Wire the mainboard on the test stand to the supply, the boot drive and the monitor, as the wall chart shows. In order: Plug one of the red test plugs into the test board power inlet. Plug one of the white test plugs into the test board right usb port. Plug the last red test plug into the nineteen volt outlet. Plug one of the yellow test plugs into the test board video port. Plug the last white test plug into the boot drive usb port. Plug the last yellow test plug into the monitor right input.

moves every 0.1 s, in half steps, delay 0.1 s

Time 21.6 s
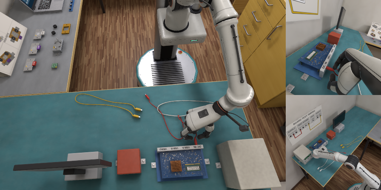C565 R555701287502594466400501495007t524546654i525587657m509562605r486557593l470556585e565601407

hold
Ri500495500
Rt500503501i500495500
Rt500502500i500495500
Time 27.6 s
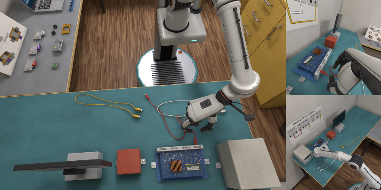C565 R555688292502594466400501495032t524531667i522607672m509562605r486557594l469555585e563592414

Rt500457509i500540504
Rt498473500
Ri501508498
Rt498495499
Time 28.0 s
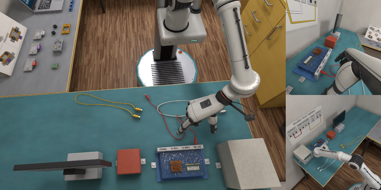C565 R555688292502594466400501495096t522487676i521647676m509562605r486557594l469555585e563592414

Ri500501500
hold
hold
hold
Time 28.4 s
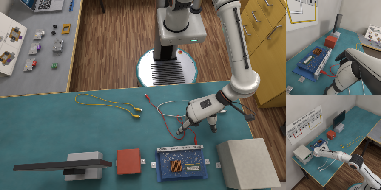C565 R555688292502594466400501495099t521485675i521649676m509562605r486557594l469555585e563592414

R500496497499492501500t500509502i500495502
R503496494496484502500t500514502i500490502
R504494493494474500500t500514501i500489501
R507494490493466502500t500508500i500489500
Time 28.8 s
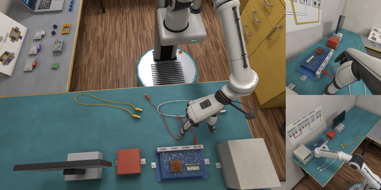C565 R555688291504593464401500486085t521494677i521640678m509562605r486557594l469555585e563591415

R508494491493462502500i500489500
R513494495493462502500t500498498i500488500
R513494501492462500500t500486498i500488500
R516496507493462499500i500489500
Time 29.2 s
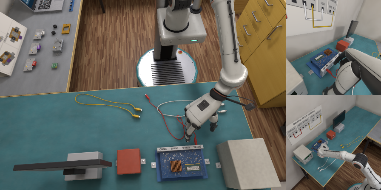C565 R559687289515591462410496456075t522496677i521623678m509562605r486557594l469555585e559584421

R520496513493464499500i500488500
R525498518494462497500i500488500
R528502526496462496500i500488500
R531504532496462496500i500488500
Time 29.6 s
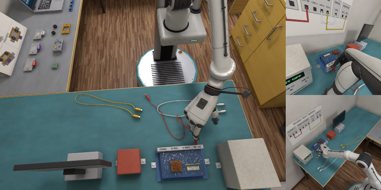C565 R564687292526590465426495433075t522488676i521608678m509562605r486557594l469555585e556580427

R537504540497462494500i500488500
R538504547498462493500i500487500
R541500555498462493500i500487500
R540498560498462493500t500504501i500498499
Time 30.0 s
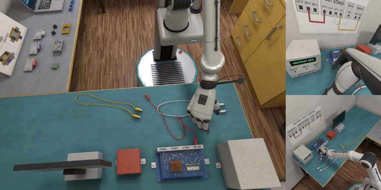C565 R574688302538588472447495415068t522488676i522592678m509562605r486557594l469555585e553575433

R536498561500466492500t499511502i500496499m500500498r500500499l501500499
R530498561500470492500t499506500i500496500m500500501r500500501l501500500
R530498567501468490500t500508500i500497501r500500501
R531498575501466490500t500508499i500497500m500500501
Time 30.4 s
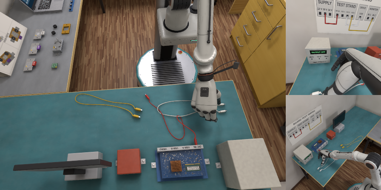C565 R582687315548586481469496405056t521497677i522588678m509562606r486557594l470555585e551572440

R531502584502464489500t500510500
R531508584504464487500t500510500
R525522570505472489500t500511500
R515538539505484494500t500512500
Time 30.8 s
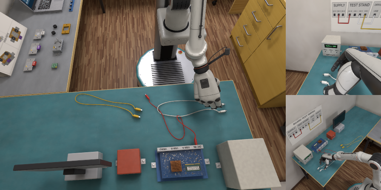C565 R589689333556582495492499400043t521510677i522586678m509562605r486557594l470555585e549570445

R507542512t500513499
R501528501501498499500t500515499
R500510500t500515500
Rt500513500
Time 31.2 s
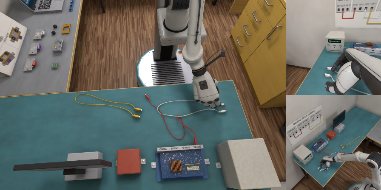C565 R590695334557582498495501400025t521528676i522586678m509562605r486557594l470555585e549572440

Rt500512500
R499498501t500512500
Rt500511500
Rt500501499i500496499r500500499
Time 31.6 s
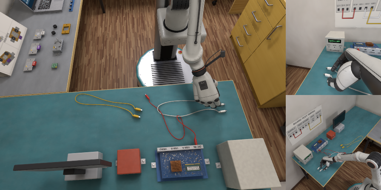C565 R590695334557582498495501400010t521543677i522586678m509562605r486557594l470555585e549572440

Rt500499500i500499500
R506504500500498500500t500500501i500501500
R522518494497490500500t500506499i500498499m500500499r500500499l500500499
R531528491497486500500t500501500i500501500m499500500r500501500l500501500
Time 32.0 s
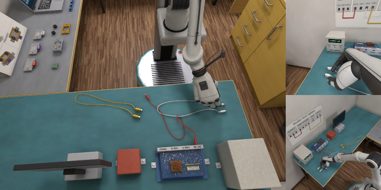C565 R592697333557582499498500400008t521544677i522585677m509562605r486557593l470555584e549573438

R521532495t500501500m499500500
R507526498t500504500i500498500m500500499r500500499l500500499
R500520503t501510498i501493498m501499495r500500496l500500496
R500514503t499500500i499502501m501500500r500500501l500499500
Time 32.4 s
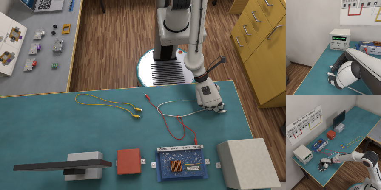C565 R595703332557582501502500400001t522549676i523582677m509562604r486557592l470556583e550576432

R500512503t499498501m500500502r500500502
R499508501i499506502
Rt500498501
hold
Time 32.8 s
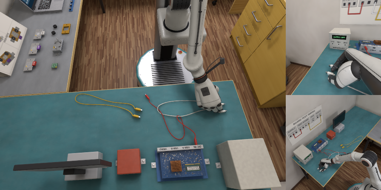C565 R595705332557582501502500400004t522548676i522586678m509562605r486557594l470555584e550577431

hold
R500500503t498504500i500495500
Rt499504500
R500500503t499505500i501493500
Rt499506500i501494500
Rt499506500i501494500
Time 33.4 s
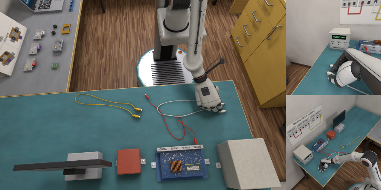C565 R595705332557582501502500400000t522551677i523580679m509562605r486557594l470555584e550577431

Rt499503499i500497499
Rt500510496i502491496m500500498r500500498l501501499
Rt501518493i503483493m500499495r500500496l501501497
Rt501524491i504479491r500500496l501501496
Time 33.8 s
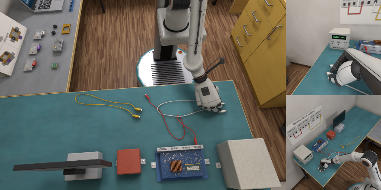C565 R595705332557582501502500400000t523552677i524577678m509562604r486557593l470555584e550577431

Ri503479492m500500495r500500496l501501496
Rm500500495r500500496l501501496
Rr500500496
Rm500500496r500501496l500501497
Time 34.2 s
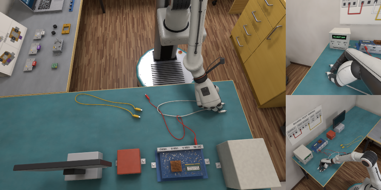C565 R595705332557582501502500400000t523553676i523577678m509561597r486557587l471557578e550577431

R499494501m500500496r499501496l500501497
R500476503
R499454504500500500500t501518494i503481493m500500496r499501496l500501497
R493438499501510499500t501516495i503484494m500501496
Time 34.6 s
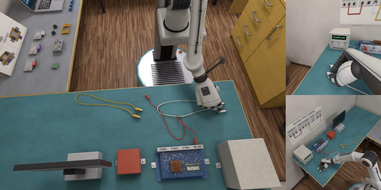C565 R595702332557582501502500400000t522553676i523577678m509562593r486558583l470558575e550575435

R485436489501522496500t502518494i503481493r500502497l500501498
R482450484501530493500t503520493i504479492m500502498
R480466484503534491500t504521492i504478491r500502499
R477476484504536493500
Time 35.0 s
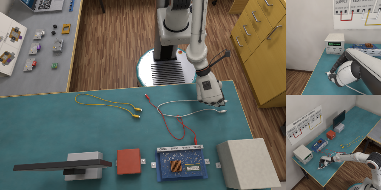C565 R592690329560580491484501401000t521553676i524577678m509564589r486560580l469559573e550570443

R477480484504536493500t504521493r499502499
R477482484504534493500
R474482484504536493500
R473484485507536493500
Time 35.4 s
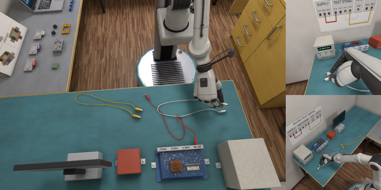C565 R587686325561577479462506408000t521553676i523577678m509564589r485561579l469559572e551569447

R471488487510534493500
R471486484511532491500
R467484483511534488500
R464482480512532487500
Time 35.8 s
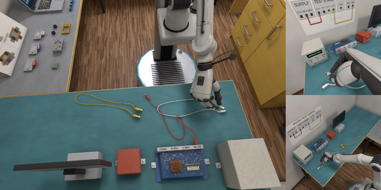C565 R581683321559574468437517424000t521553676i523577678m509564589r485561579l469559572e551568449

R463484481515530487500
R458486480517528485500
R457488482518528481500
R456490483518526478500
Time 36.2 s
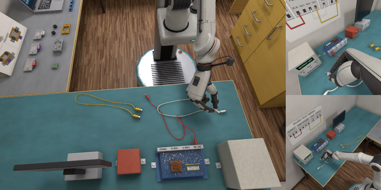C565 R573680316560571462425533442000t521553676i523577678m509564589r485561579l469559572e550569447

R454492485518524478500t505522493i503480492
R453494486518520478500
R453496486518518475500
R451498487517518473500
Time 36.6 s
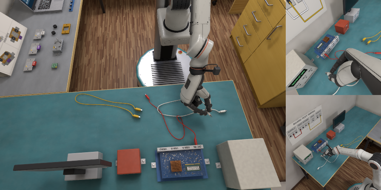C565 R564678313565565461424553461000t521553677i523577678m509564589r485561579l469559572e547571443

R452500490517518473500
R452500490517516473500
R452502490516514471500
R453506492516514471500
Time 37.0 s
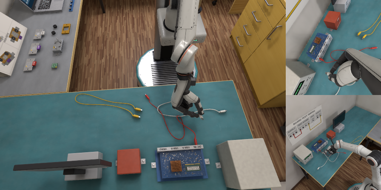C565 R554678310573555460434572480000t521553677i523577678m509564589r485561579l469559572e542574436

R454508493516514471500
R454508493515514470500
R456508494515514470500
R457510496515514470500
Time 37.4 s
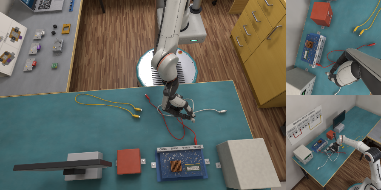C565 R544679307580543458451587496000t521553677i523577678m509564589r485561579l469559572e534579429

R459512494515512470500
R459514494513512468500
R460516493514514467500t506522492i504479492
R463518493516514468500
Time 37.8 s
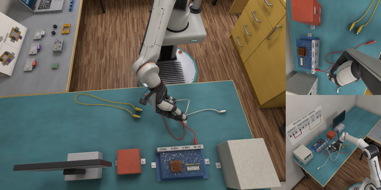C565 R536681305584529454472596510000t521553677i523577678m509564589r485561579l469559572e526587421

R464518491515512470500
R467522488513512468500
R468526481513512468500
R476538467512508476500
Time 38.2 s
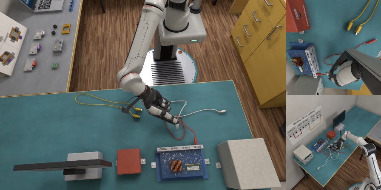C565 R528685302584515448497597524000t522554676i524578679m509564589r485561579l469559572e517599414

R484546455507506484500
R496542452
R501526458
R505510472
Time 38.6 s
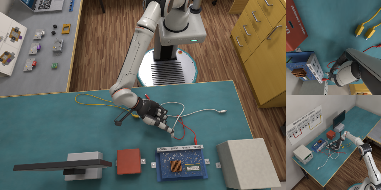C565 R525694292584509446508595529000t522554676i524578679m509564589r485561579l469559572e513614405

R504504487
Rt505518494i502481493
Rt505512496i501488495m500500499l500500499
Rt504509497i500490496
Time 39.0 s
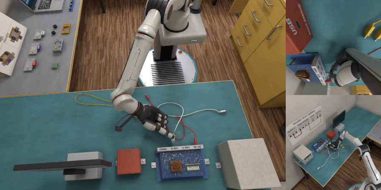C565 R525695289584509446508596528000t522554677i524578679m509564589r485561579l469559572e513616404

hold
Rl501500500
hold
hold
R500498494496496502500
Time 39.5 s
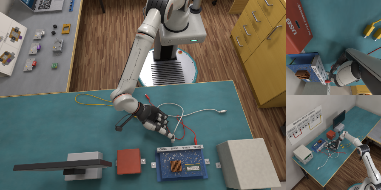C565 R525695289583509445508596528000t524552677i523578678m509564588r485562579l469559572e513615404

R500498492489492503500
R501500490487490505500
R500498489487492505500
R500500489487492505500
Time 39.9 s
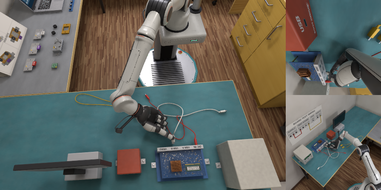C565 R526695287586508450504598521000t524552677i523578678m509564588r485562579l469559572e513619403

R500500489487492505500t502510497
R503498491492496503500
R503498494
R501496493
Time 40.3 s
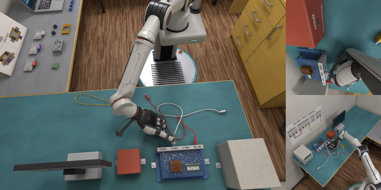C565 R526695285588507454500599515000t523552677i523578678m509564588r485562579l469559572e513621402

R501498493
R501498496
R501498496t503511497i502489497
Rt503514496i502487495m500500501
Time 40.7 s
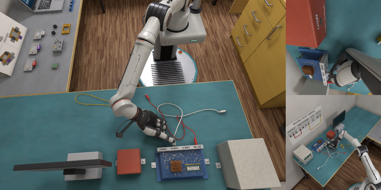C565 R525695284588507453500599514000t523553677i523578678m509564588r485562579l469559572e512623401

Rt503516495i503484494
Rt503518494i503482493
R504498498t503519494i503480493
Rt504521493i504478492
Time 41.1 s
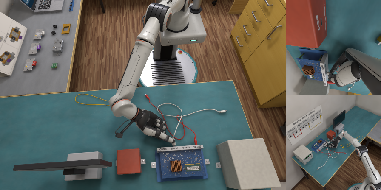C565 R525695283588507453500599515000t522553676i523578678m509564589r485562579l469559572e512623401

hold
hold
R504500496t504525491i504475489
R505502491t505528489i505471487
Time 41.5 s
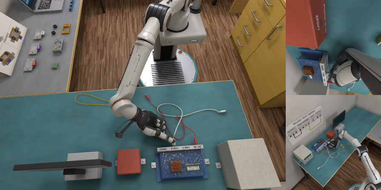C565 R525695283588507453500599515000t522553676i523577679m509564589r485562579l469559572e512624401

R505502489t506529489
R507498487
R508498488
R509498487
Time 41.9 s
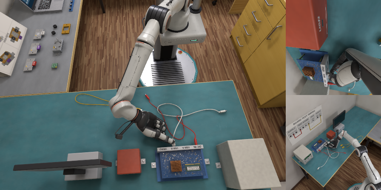C565 R525696282588507453500599515000t520554676i523577678m509564589r485562579l469559572e512626400

R509496484
R508496486
R508494486t505529489i506471487
R508494483
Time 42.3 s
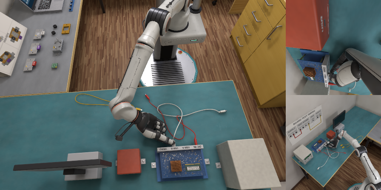C565 R525697281588507454500599515000t519554676i523577678m509564589r485562579l469559572e512628399

R509494481
hold
hold
hold
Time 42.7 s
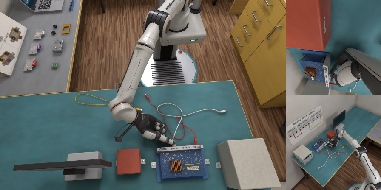C565 R525696280588507454500599515000t515556675i523578679m509564590r485562579l469559572e512630399

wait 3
R507496493
R504496498
R502496504
R500496506
